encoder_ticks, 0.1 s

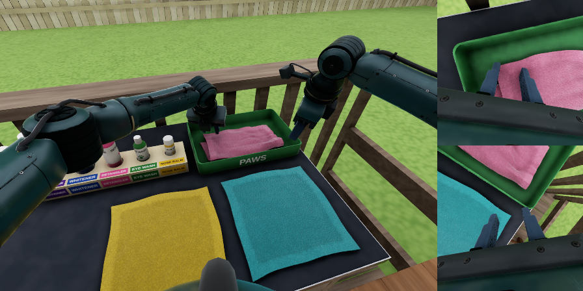R joints 80 43 -72 92 75 -88 -15, 555 -206 144, 26 7 -96, 86 -47 19, 41. L joints 82 4 -93 46 70 -60 38, 680 26 46, 44 -8 -89, -18 -98 0, 34. Torso joints 347. Base. Head 0 42. Camera 113 0 482, 74 0 -67, 0 -100 0
2961,2533,1228,3097,2901,1043,1874,41,2975,2090,996,2571,2842,1364,2479,34,347,0,0,2048,2047,2525

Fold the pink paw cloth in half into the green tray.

2954,2561,1226,3143,2927,1020,1806,41,2975,2090,995,2570,2842,1364,2479,34,347,0,0,2048,2046,2526
